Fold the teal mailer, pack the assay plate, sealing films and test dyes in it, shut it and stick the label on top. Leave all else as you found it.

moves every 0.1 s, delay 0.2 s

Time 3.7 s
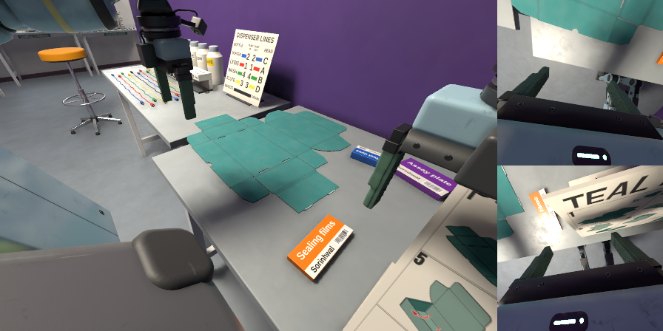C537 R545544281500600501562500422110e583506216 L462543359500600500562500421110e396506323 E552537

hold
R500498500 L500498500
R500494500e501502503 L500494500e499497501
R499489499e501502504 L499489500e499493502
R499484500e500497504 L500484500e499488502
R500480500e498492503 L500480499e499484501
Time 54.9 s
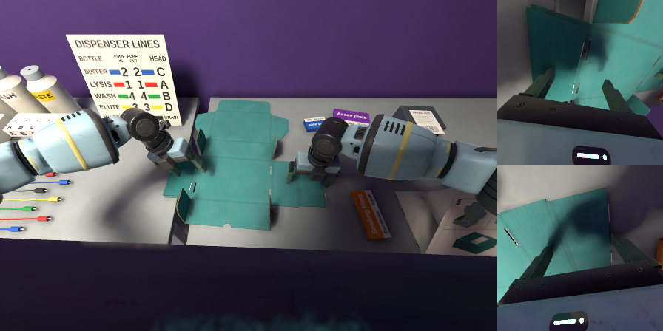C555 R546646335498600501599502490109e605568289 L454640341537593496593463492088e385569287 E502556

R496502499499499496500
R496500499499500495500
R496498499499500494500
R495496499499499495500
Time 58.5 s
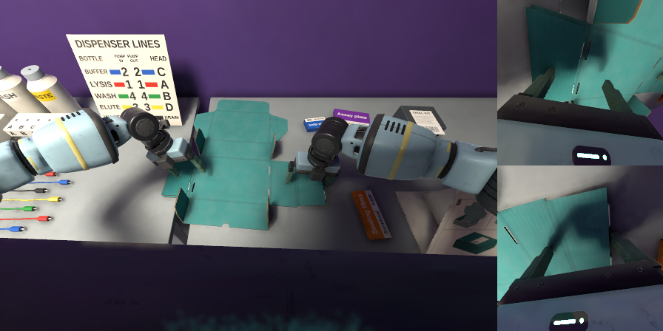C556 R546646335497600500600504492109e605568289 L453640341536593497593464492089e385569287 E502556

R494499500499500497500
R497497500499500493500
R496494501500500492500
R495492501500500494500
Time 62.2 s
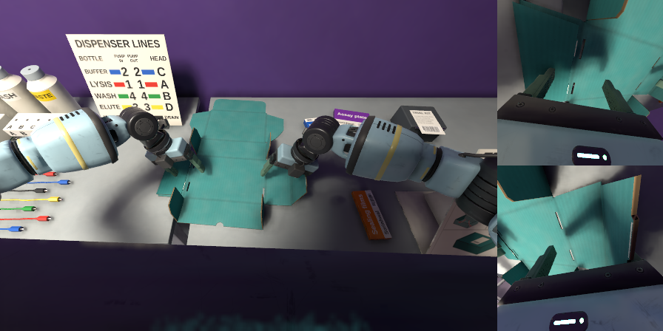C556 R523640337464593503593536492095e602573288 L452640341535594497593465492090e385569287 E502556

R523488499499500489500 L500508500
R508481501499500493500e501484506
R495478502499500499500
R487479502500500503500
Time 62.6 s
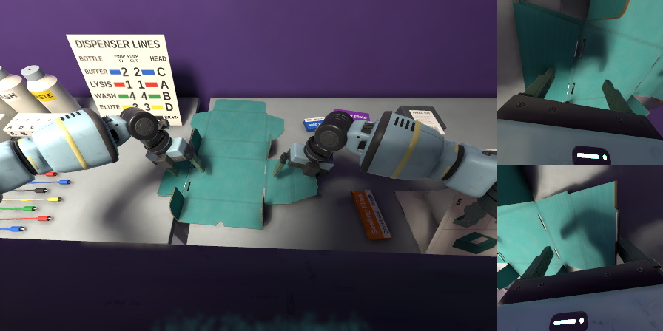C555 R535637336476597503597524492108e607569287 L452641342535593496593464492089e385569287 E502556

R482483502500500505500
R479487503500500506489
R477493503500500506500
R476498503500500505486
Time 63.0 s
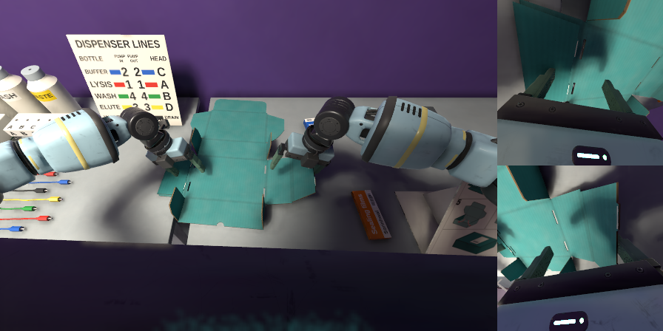C555 R530628336474596503596526492109e606566290 L452641342535593496593464492089e385569287 E502556

R477504503500500503500
R478509503501500502500
R483516502501500503500
R487522501500499505500e494511499
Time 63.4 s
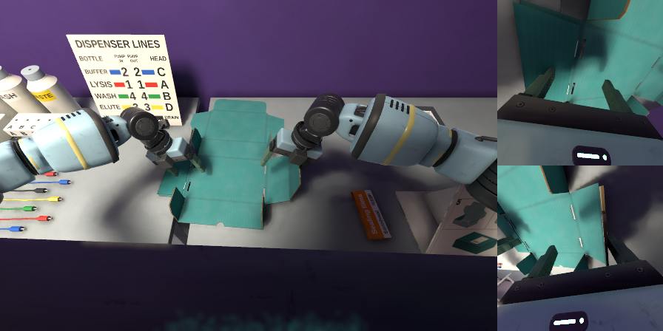C555 R521626337468595503594533492092e601567292 L452641342535593496593464492089e385569287 E502556

R493524501 L501507500
R494523500500500503497
R496522500
R498519500
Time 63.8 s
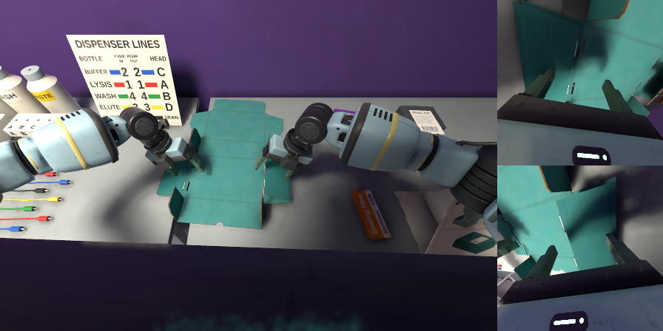C555 R517634337465594503593535492092e598571292 L452641342535594496593465492089e385569287 E502556

R499513500
hold
hold
hold
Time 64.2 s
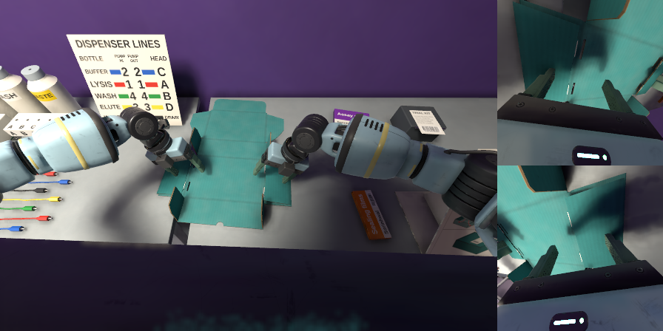C555 R516640338464593504593536492089e597574291 L452641342535594497593465492089e385569287 E502556

hold
R500493500499500496509 L497493500500500503507
R500480500499500490515 L493480501501500508514
R499472501499500487500 L492470503502500511500
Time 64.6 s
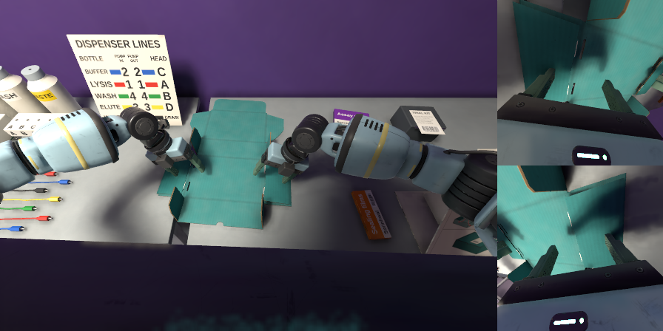C555 R516640338464593504593536492089e597574291 L452641342535594497593465492089e385569287 E502556

R497473500499499487506 L496471500501500512506
R497475500499499487500e480477515 L500473500501500513500
R496478501499499487500 L503476500501501513500
R491486501500493491500 L503484497501505509500
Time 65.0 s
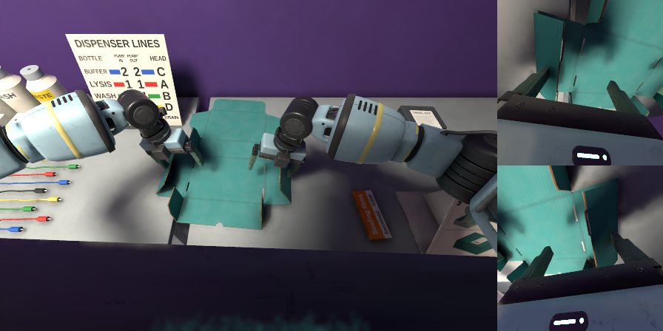C556 R516629337481598502598519492110e591566297 L450630342520598498598480492109e385563290 E502556

R487495501500486497500 L501494492501510504500
R485499501500482499500 L500498491501512502500
R484499501501482500500 L500498492501512501500e496495499
R484500501501482500500 L501498492501513501500e496494499
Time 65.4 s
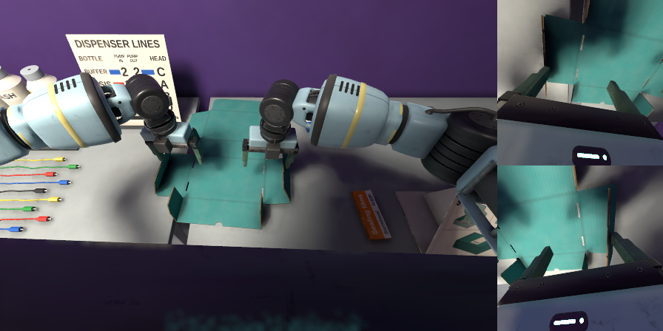C556 R512623337494600500600506502110e583560301 L451623340506600499598494484109e387558293 E502556

R485500501500482499500 L501498491501513501500
R485499502500482499500 L501497491502512501500
R485500501501482500500 L501499491501512501500
R485500501501482500500e484495503 L501499492501512501500
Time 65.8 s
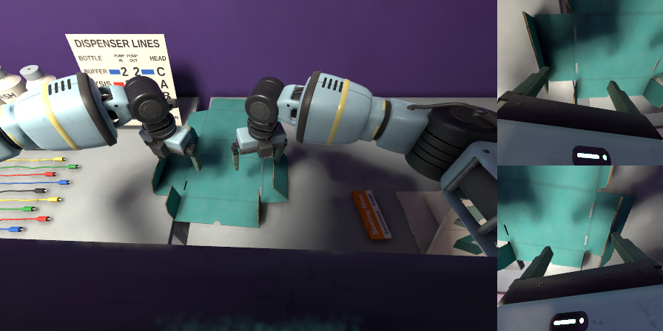C556 R505622338495600500595505530110e575559303 L451621337504600501594496465109e386556292 E502556

R485501502501482499500 L501498492501512501500
R485501502501482499500 L501498491501513501500
R485504500500483500500 L501499491501513501500
R486506501500483500500 L502499492502512501500
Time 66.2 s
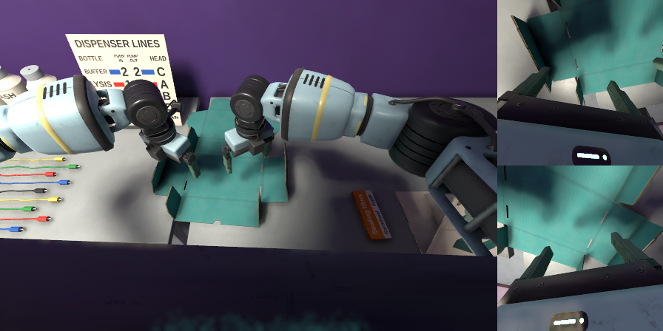C556 R498622339496600500583503555110e568558304 L451620333503600502586498448109e385555291 E502556

R486507501501482499490 L503499492502512501500
R487509501501482499500 L503499492501512502500
R489510501501483500500 L502499491501512502500
R490512501501483500500 L503499492501512501500
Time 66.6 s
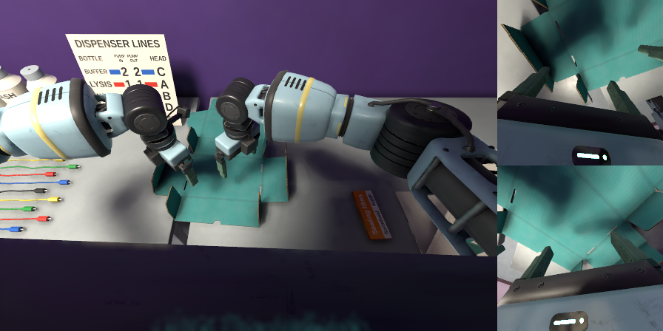C556 R492624339498600499566502576102e561559304 L452620329502600504574501433109e384555291 E502556

R491513501501482499500 L503499492501512501500
R493514501500482499500 L503499492501512501500
R494514501500482499500 L503500492501512501500
R495514501501482500500e490503498 L504500492502513501500
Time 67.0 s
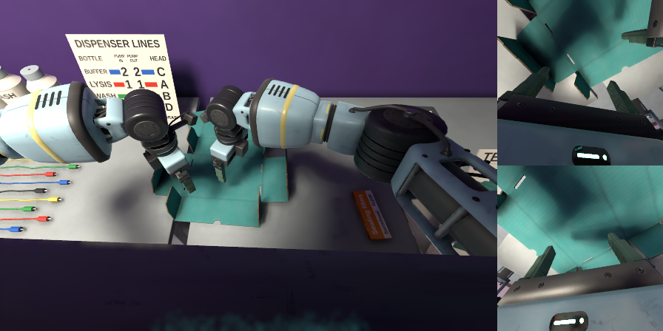C556 R487629339499600500543501590100e554561303 L453619326500600506560504420109e384555291 E502556

R495515500501483500500e491503498 L504500492502513501500
R497518500501487499500 L504499492501512501500
R497521500500491500500 L504500492501512501500e501496502
R498520500500495500500 L505500493501512501500
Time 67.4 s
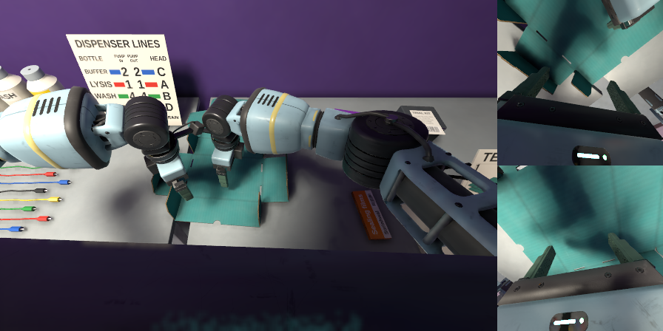C556 R485636340500600500517500599100e550563302 L455619322500600509544508410109e383554291 E502556

R499517500 L505501492501512501500
R499515500 L504500492501512501500
R501512500 L504500492502512501500
R507508497 L505500493502512502500
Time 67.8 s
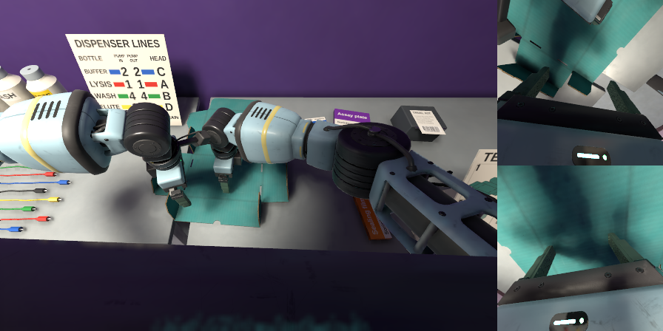C556 R484645340500600500508500600100e546568300 L457619318500599510524510403109e384553291 E502556

R515508494500499500500 L505501493501513502500
R520508493 L505500493501513501500
R522508493500499499500 L506499491501511501500
R523508492500498499500 L510500483501506501500
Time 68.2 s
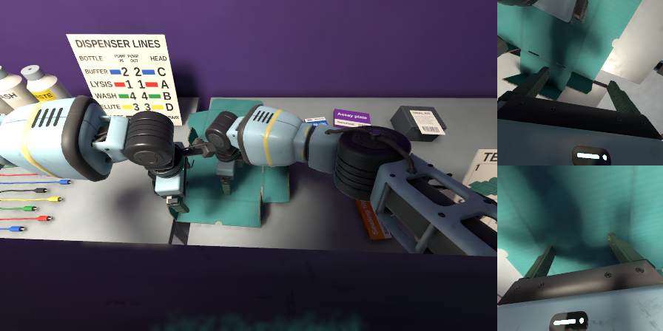C556 R486646339500600500507500600100e549569300 L459619315500599513507512401109e385553292 E502556

R522508492e522500501 L515500476500502500500
R522508492500498499500e520499501 L511500483
R521509493
R516512495500499498500
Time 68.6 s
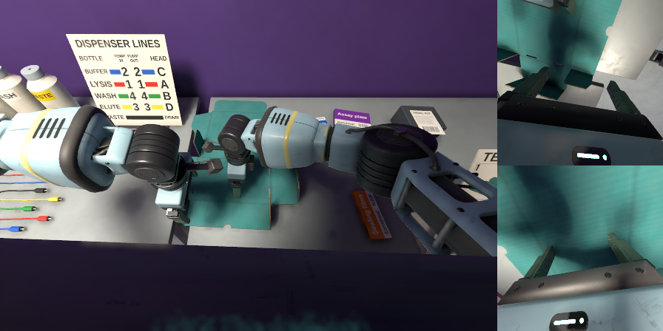C556 R493645336499600500505500600100e559568302 L463619308501599514497514401109e387554294 E502556

R509515498
hold
R507515499
hold
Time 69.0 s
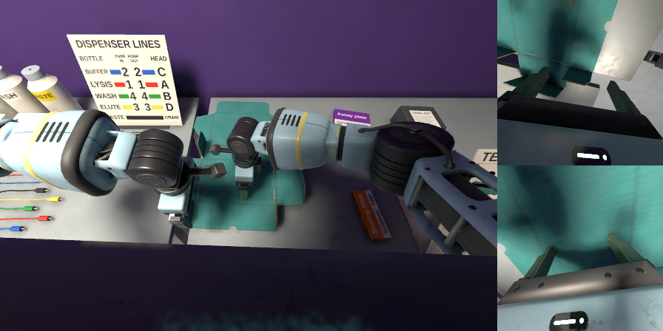C555 R497646335499600501504499600100e563568302 L464619307501599513497514401109e388555294 E502556

hold
hold
hold
L501499502
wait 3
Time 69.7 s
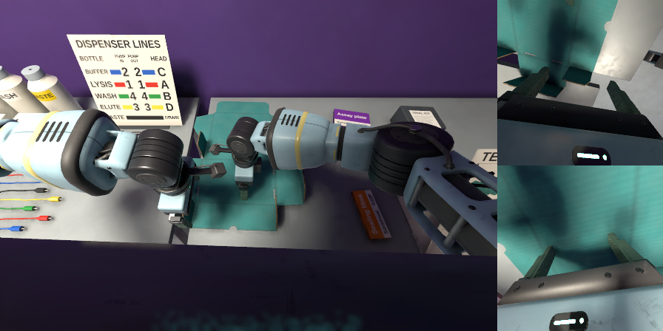C555 R497646335499600501504499600100e563568302 L464619307501599513497513401109e388555294 E502556

R507513499
R508511499500500499495
R516510498
R524511498500500498493
R528511499
R528511499500500498495
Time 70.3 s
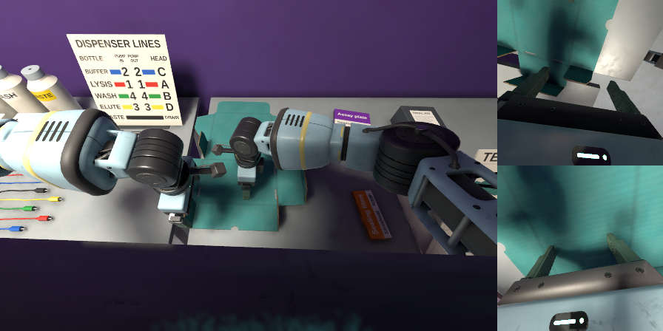C556 R500646335499600501504499600091e565568302 L465619307501599513497513401109e388555294 E502556

R528511499
R526511499
R517513499
R508514500
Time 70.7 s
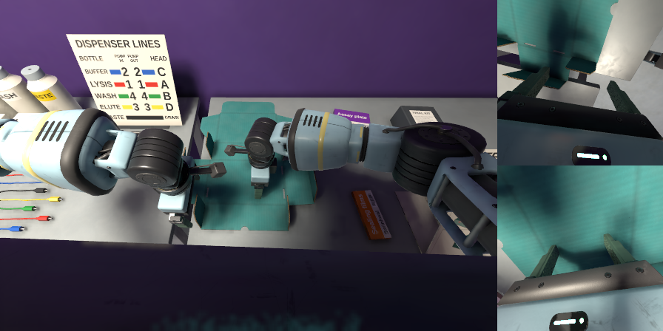C556 R508646334499600501503499600085e574567301 L464619307501599513497513401109e388555294 E502556

hold
R505514500
hold
hold
L503521505
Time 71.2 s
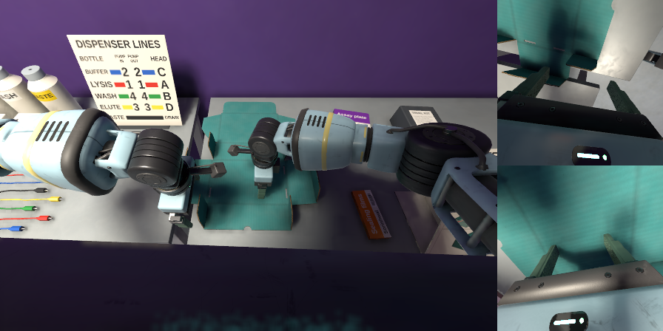C555 R510646335500600501503499600085e575567301 L464619307501599513497513401109e388555295 E502556

L506541508500499500500
L507542507500498500500e511520503
L505531507
L503517507499499500500
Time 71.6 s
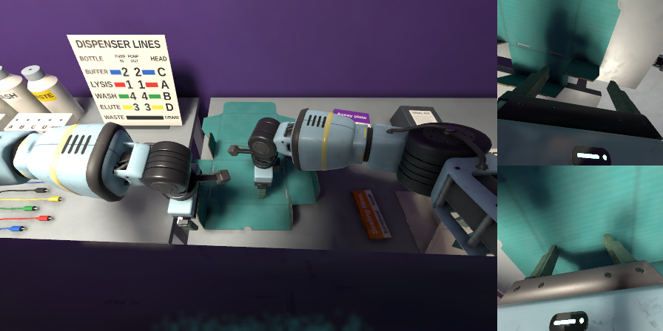C555 R510646335500600501503499600085e575567301 L466632309500599513498513401109e391561295 E502556

L501507508497500500500
L501502508495500500500
L501501508495500500500
L501496509
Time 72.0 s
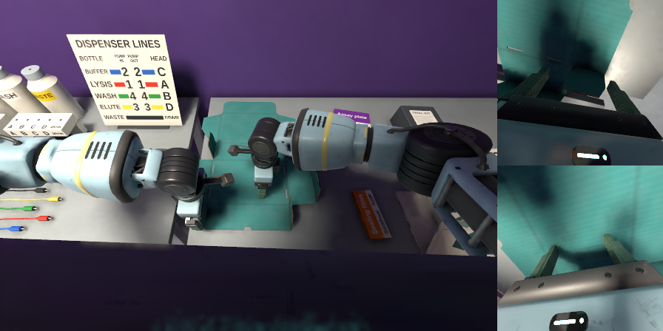C555 R510645335500600501503499600085e575567301 L467636311500600509499509400109e393563296 E502556

L500490509
L500485512
L500484516
L500485520
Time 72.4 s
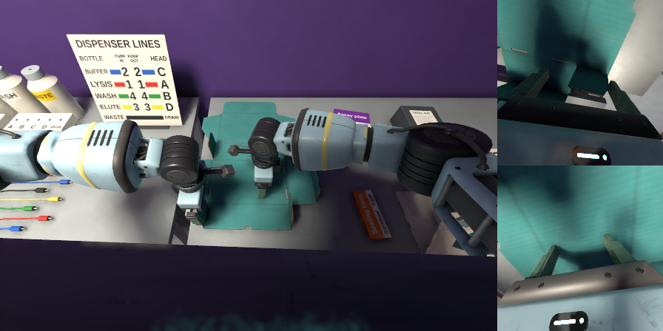C555 R510645335500600501503499600085e575567301 L467633314500600507499507400110e393562297 E502556

L500487522501500501495
L500489523
L500492525501499500488
L500496527
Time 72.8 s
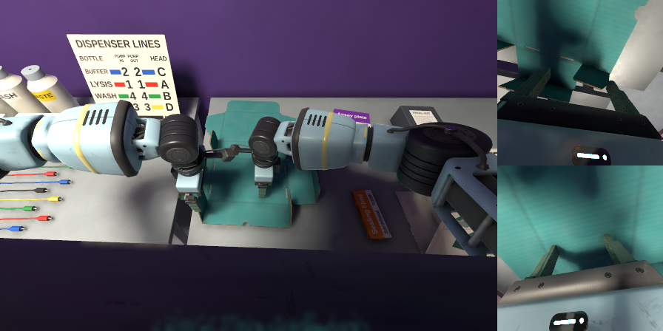C555 R510645335500600501504499600084e575567301 L467626320500600505498505400106e394558298 E502556

L499501529503500500495
L499506527e506498504
R503514498 L499510526
L499514524
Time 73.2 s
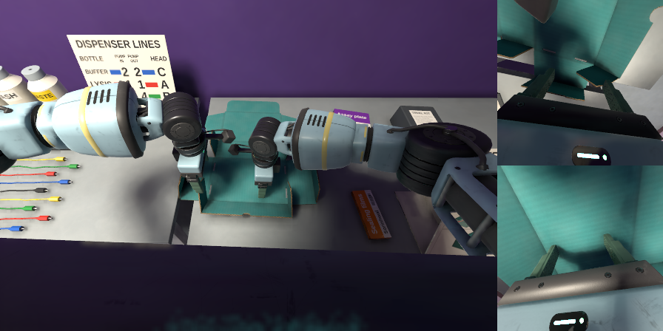C555 R510646335500600501504499600084e575567301 L467623330500600504499504400090e396556300 E502556

L499516520
L499517516
R502511498499499499525 L498518513
R495494501e496493503 L498517507
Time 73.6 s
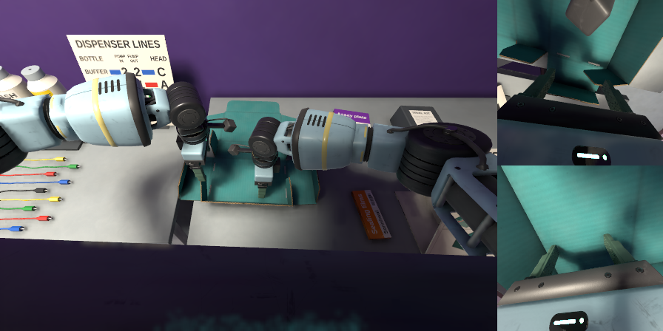C555 R510646335500600501504499600084e575567301 L467624339500600504499504400089e400555302 E502556

R487473504e492482506
R481454508500499500500e490475508
R481451504e490475507
R485462489500499500500
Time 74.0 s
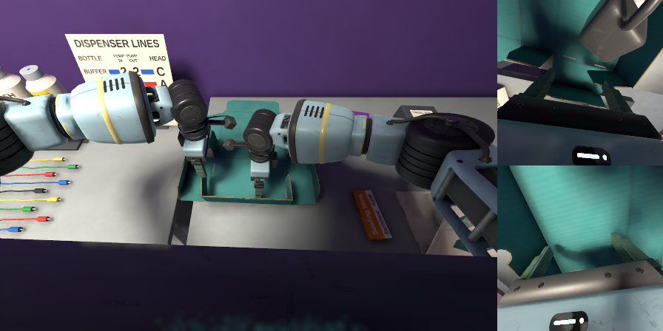C556 R506637335500600500504500600109e573564302 L467625341500600505499505400089e401556302 E502556

R489476476500499500500
R494507476
R498533485499499500500
R500540497498499500500
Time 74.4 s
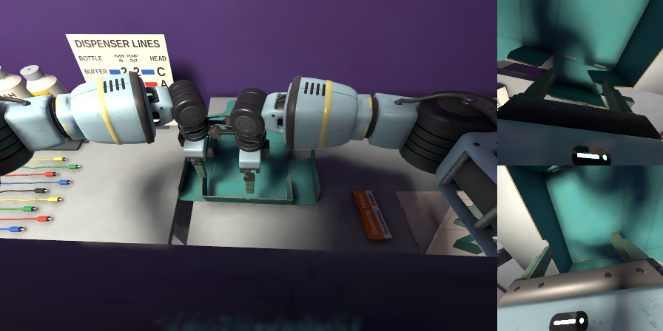C556 R500624330500600501502499600109e571556304 L467625341500600505499505400089e401556302 E502556

R501543505497500499500
R503545509499500499500e491519496
R500502504500500500500e501500500 L500503504499500500500
R500500506503500499500e503499500
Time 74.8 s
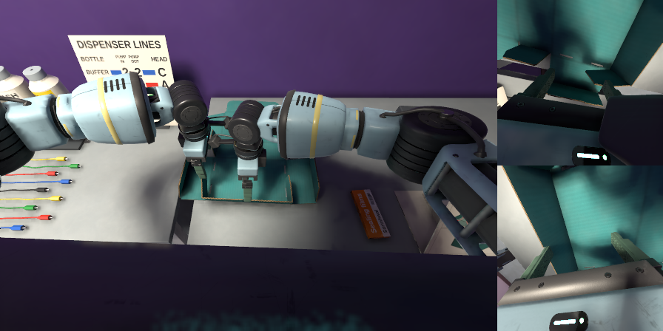C555 R499632329499599490501510599110e569562305 L467625341500600504498504400090e401556304 E502556

hold
R500501500505500500500
hold
hold
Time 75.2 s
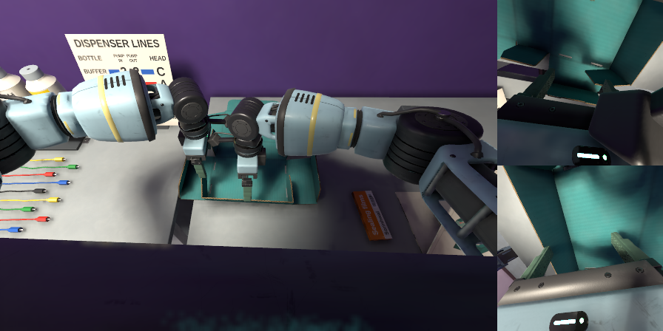C556 R499631328500599488501512599110e568562303 L468624340500600501498501400090e402555302 E502556

R502494502504501500500
R504486501507502500500 L499504502
R505482500508503499500 L500505505502502500500
R504483500508503499500 L501507508502504500500
